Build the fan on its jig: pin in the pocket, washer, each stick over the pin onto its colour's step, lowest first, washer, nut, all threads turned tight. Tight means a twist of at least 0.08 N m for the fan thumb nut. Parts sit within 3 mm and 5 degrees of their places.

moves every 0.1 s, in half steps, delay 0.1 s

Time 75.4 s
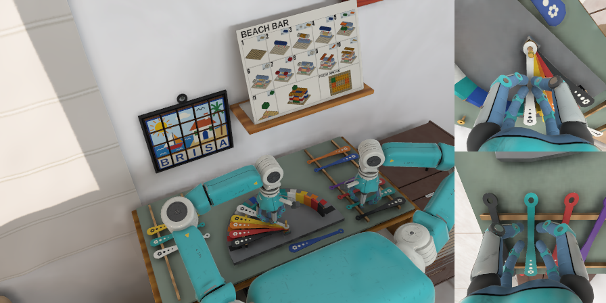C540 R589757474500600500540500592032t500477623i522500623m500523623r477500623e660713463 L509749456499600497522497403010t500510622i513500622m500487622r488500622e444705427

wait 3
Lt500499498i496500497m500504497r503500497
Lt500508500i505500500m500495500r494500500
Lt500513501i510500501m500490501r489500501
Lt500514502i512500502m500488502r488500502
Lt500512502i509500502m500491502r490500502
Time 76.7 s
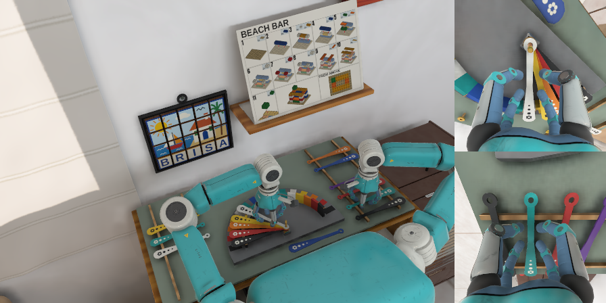C540 R589757474500600500540500592032t500477623i522500623m500523623r477500623e660713464 L506746457499600497524498403038t500527623i524500623m500476623r473500624e443704426

L417480515502488499500r503500500
L400492519502484501500
L401498521502484501500
L408504519502484501500
L417506517502486501500
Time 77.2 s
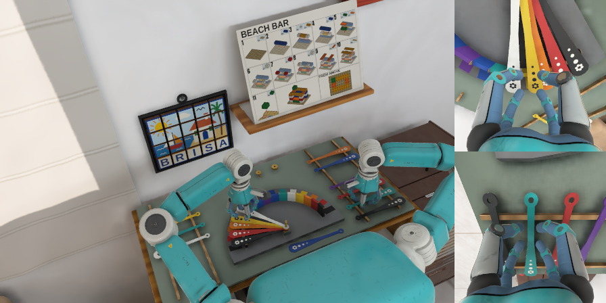C540 R589757474500600500540500592032t500477623i522500623m500523623r477500623e660713463 L482745462500600499537499407035t500524624i524500623m500476623r476500624e428707417

L439506513502490501500
L463504509502494501500e484498483
L482500504e492494490
Le499498498
L501498498
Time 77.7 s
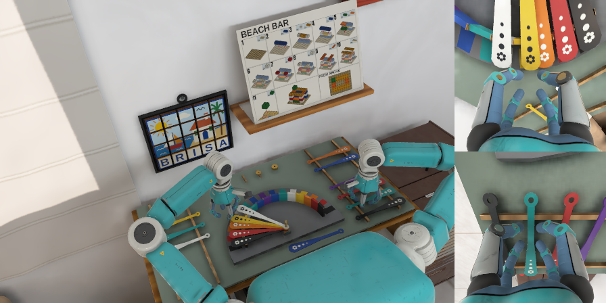C540 R589757474500600500540500592032t500477623i522500623m500523623r477500623e660713463 L472746464500600500542500409035t500524624i524500623m500476623r476500624e423707413

hold
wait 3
L502498499
hold
hold
hold
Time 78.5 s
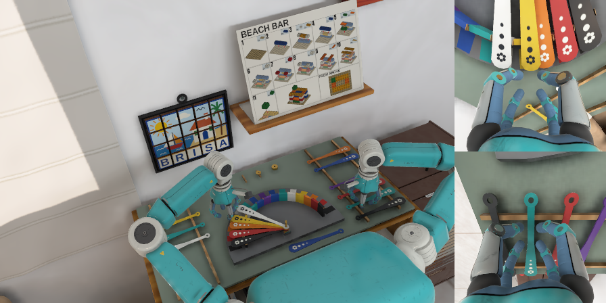C540 R589756474500600500540500592032t500477623i522500623m500523623r477500623e660713464 L472746464500600500541500409035t500524624i524500623m500476623r476500624e423707413

L501506496
L500512494
L499516496
L501514498
hold
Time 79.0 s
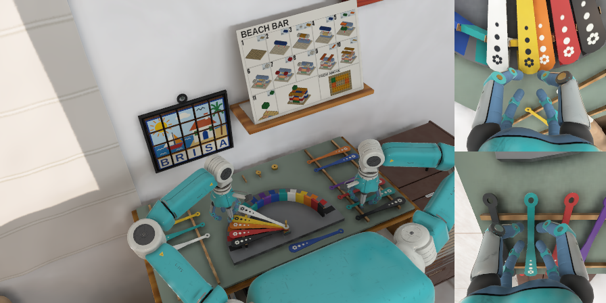C540 R589757474500600500540500592032t500477623i522500623m500523623r477500623e660713464 L472750463500600500541500409035t500524624i524500623m500476623r476500624e422709413

hold
L501498502
L504498507
L506498510
L506496510
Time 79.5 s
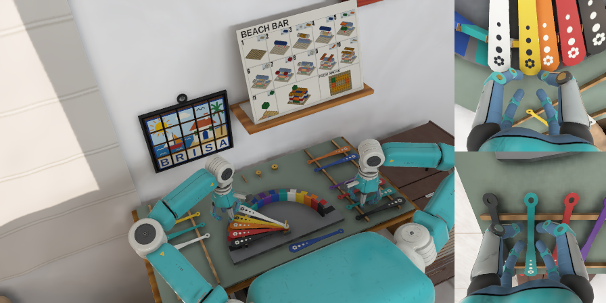C540 R589757474500600500540500592032t500477623i522500623m500523623r477500623e660713464 L473750465500600500541500409035t500524624i524500623m500476623r476500624e423709414

L502496509
L503496505
L501498502
L500496500
L500490500
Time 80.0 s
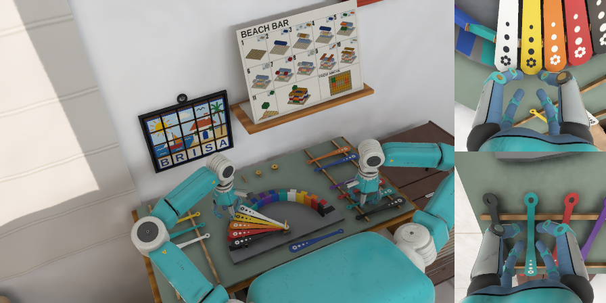C540 R589757474500600500540500592032t500477623i522500623m500523623r477500623e660713464 L473750467500600500541500409035t500524624i524500623m500476623r476500624e424709415

L501482498
L499480498
L498482499
hold
L501494498
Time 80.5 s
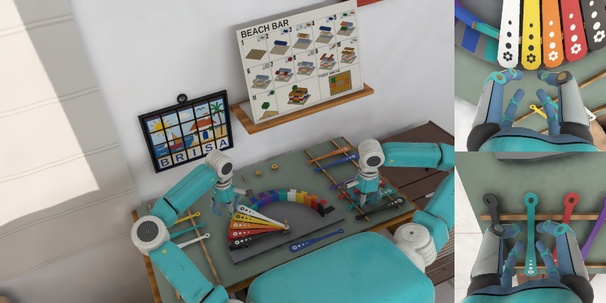C540 R589757474500600500540500592032t500477623i522500623m500523623r477500623e660713464 L473747467500600500541500409035t500524624i524500623m500476623r476500624e425708415

hold
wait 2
Rt500505500i496500500m500495500r508500500 L492492483500490500500t500498500i499500500m500501500r502500500
Rr510500500 L481486464501480498500
Rt500505500i496500500m500495500r507500500 L468484440501466498500
Rt500505500i495500500m500495500r505500500 L458486423500456500500i499500500
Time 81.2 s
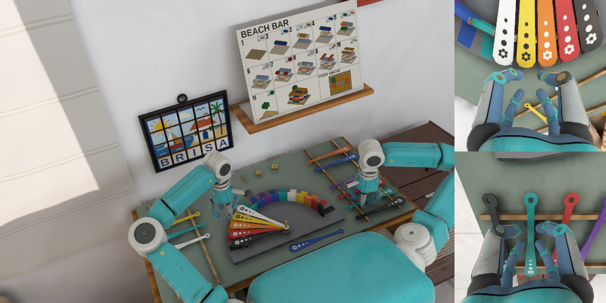C540 R589757474500600500540500592025t500481623i520500623m500519623r483500623e660713463 L470745462501600500551500414033t500523624i524500623m500477623r477500624e420707408

Rt500505500m500495500r503500500 L451490412500450500500
Ri495500500m500495500 L451494410500450500500e451488410
Rt500501499i498500499m500497499r503500499 L456498418500452500500e461488413
Rt500504497i493500496m500493496r508500496 L461498430499458502500
R500496500m500493495 L471498447498470501500
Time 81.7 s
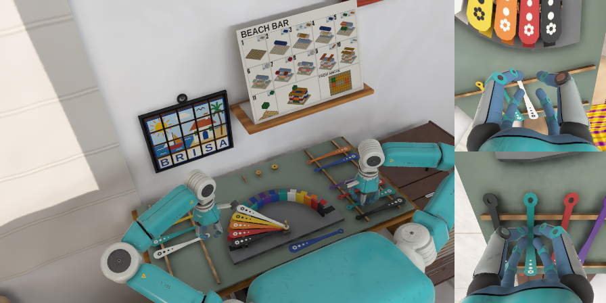C540 R589756474500600500540500592016t500486623i515500623m500515623r486500623e660713463 L458744439500600501583500445032t500522624i523500623m500477623r478500623e408704386

R500492500t500505498i493500497m500492496r508500496 L481498464498480499500
R498482499500498500500t500504499i493500497m500492497r509500496 L490496483
R495472497500494500500t500505498i492500497m500491496r510500495 L498496493500496500500
R477464494499482502500t500506497i491500495m500490495r511500494
R455456492498466501500t500507497i490500495m500489495r512500494
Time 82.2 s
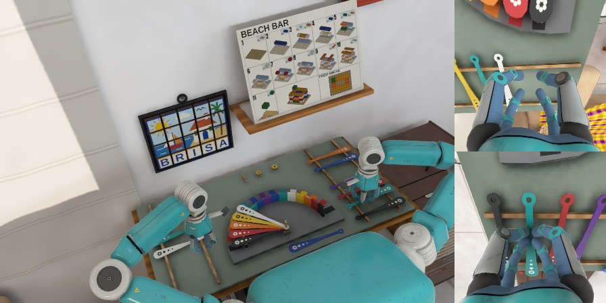C540 R587752474500600500537500593011t500488622i513500622m500513622r488500622e658712466 L454744433500600500590500456032t500522624i523500623m500477623r478500623e406704380

R431454488498448501500 L500498500
R417458484498438501500e413494562
R411462483497434503500m500489494r512500493e407488554
R410468482497432503500e406478541
R410476482499432502500e404476533
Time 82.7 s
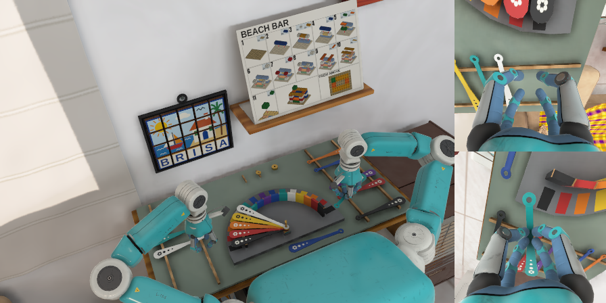C540 R567742470499600497485503599011t500488622i513500622m500513622r488500623e635709480 L454744433500600500590500456032t500522624i523500623m500477623r478500623e406704380

R409482484501432502500e411476524
R409488484501432502500e410484520
R411492483501432502500e408486513
R411496483504432501500e410484505
R410498482504432501500e406492502
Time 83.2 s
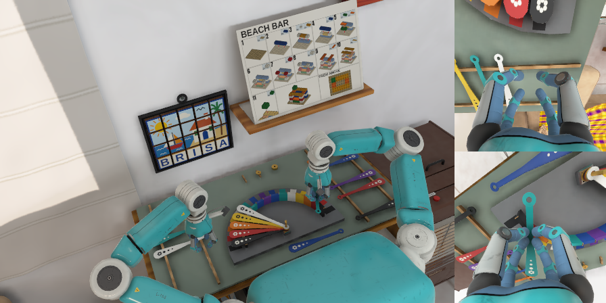C540 R543739466500600497428502570011t500488622i513500622m500513622r488500623e609704484 L454744433500600500590500456032t500522624i523500623m500477623r478500623e406704380

R410498482502432501500e406488494
R411498483502434501500e412486487
R420500483504440501500e421494485
R431500486502446501500e429506487
R449498490502460501500e449504489
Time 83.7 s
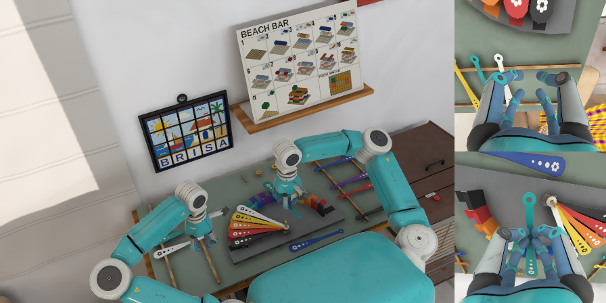C540 R519739461501600500401501517011t500488622i513500622m500513622r488500623e586702481 L454744433500600500590500456032t500522624i523500623m500477623r478500623e406704380

R467496491502474501500e467502491
R485498494502486501500
R497498497499496502500
R500498500
hold
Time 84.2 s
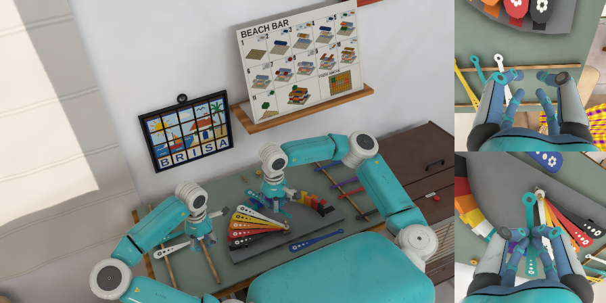C540 R513739460500600501400500500011t500488622i513500622m500513622r488500623e581703480 L454744433500600500590500456032t500522624i523500623m500477623r478500623e406704380

hold
hold
R494498490504502493500
R486500484507502487500
R482500483507502487500
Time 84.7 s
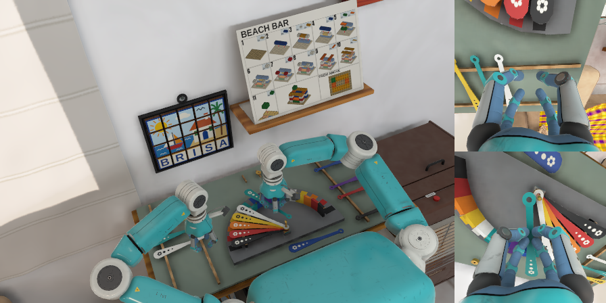C540 R511740458505600503400505501011t500488622i513500622m500513622r488500623e577702478 L454744433500600500590500456032t500522624i523500623m500477623r478500623e406704380

R487500486506502491500
R494502492503500495500
R499504496
R501508498
R500510500
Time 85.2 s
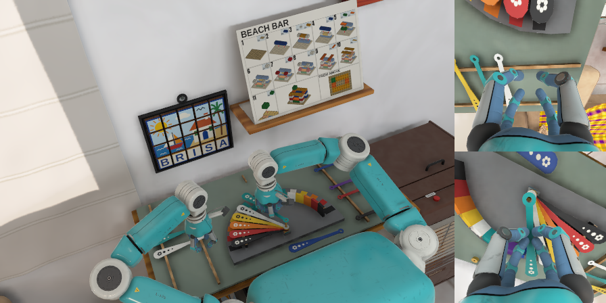C540 R510741457509599506400509502011t500488622i513500622m500513622r488500623e573702476 L454744433500600500590500456032t500522624i523500623m500477623r478500623e406704380

R501512498
R501516498
R501520498
R501520498
R501518498
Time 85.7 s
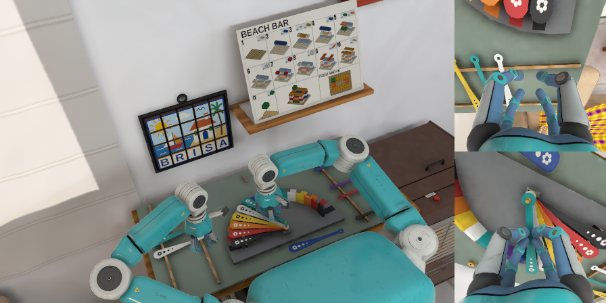C540 R510746457509599506400509502011t500489622i512500621m500513622r488500623e573704477 L454744433500600500590500456032t500522624i523500623m500477623r478500623e406704380

R501508498
R501502498
hold
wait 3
Rt500505497i492500496m500491496r510500494
Rt500498499i499500499m500499499r502500498
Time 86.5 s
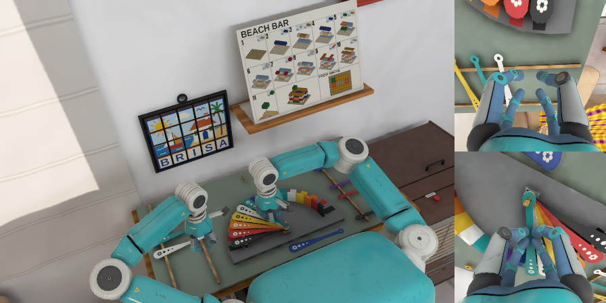C540 R510748457509599506400509502010t500488622i512500621m500512622r488500623e573705478 L454744433500600500590500456032t500522624i523500623m500477623r478500623e406704380

Rt500491500i508500501m500507501r493500500
Rt500489501i511500502m500510502r489500501
Rt500490502i512500502m500512502r489500501
Rt500495501i506500501m500507501r493500501
R501496498m500506501
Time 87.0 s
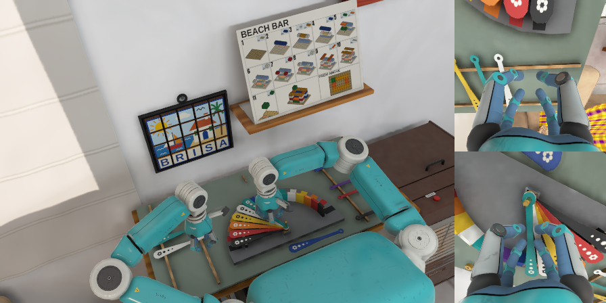C540 R510748457509599506400509502028t500478623i522500623m500520622r479500623e573705478 L454744433500600500590500456032t500522624i523500623m500477623r478500623e406704380

R502492501500502500500m500505501
R509478505500508500500
R522466510501516502500m500501500
R547464525503536505500m500499500
R572472540502558507500m500498500e584476518 L504496499
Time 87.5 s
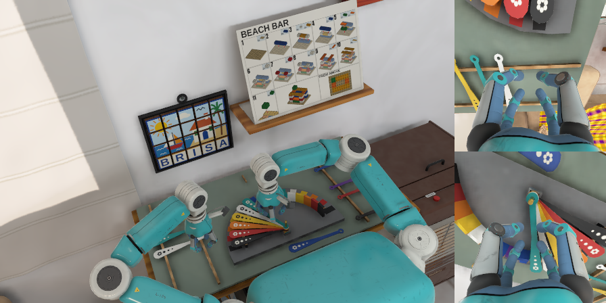C540 R513743459508599506401508511034t500477623i523500623m500525623r477500623e579702479 L454744433500600500590500456032t500522624i523500623m500477623r478500623e406704380

R586480550502568507500e607464512 L521498499
R588486550502570509500e610470506 L542498497502500501500
R588492550500570508500e607486504 L571500496504500501500
R588496550498572506500 L594500496504500499500
R590502551499572504500 L605502495504500499500
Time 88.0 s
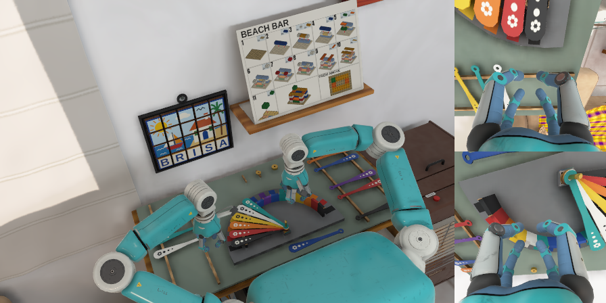C540 R535740473504600503427501568033t500477623i523500623m500523623r477500623e608697481 L466744433500600502590501456032t500522624i523500623m500477623r478500623e411702390

R590506549501572504500 L607500495504500499500e551472572
R590516549501572504500 L607500495504500499500
R590524549499570502500 L607500495504500499500
R589530548499570502500e583516476 L606502497504500499500
R589532548500570500500e580514472 L606502497504500499500
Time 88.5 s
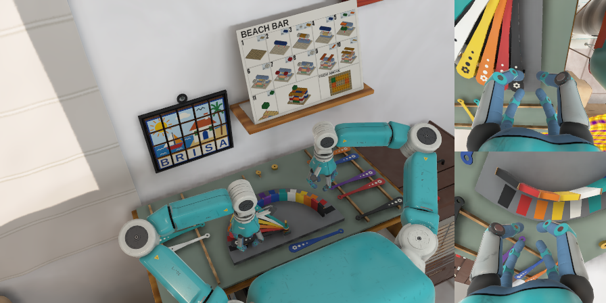C540 R559744487501600500486500599033t500477623i523500623m500523623r477500623e633701477 L495745432500600506590503456032t500522624i523500623m500477623r478500623e428695410

R583530545500564500500 L606504497504500499500
R572526540500556500500 L607506502
R554518529502542501500 L606508507502500499500e600484545
R535510517502528501500 L604512513e600488537
R517504507500514500500 L603516519
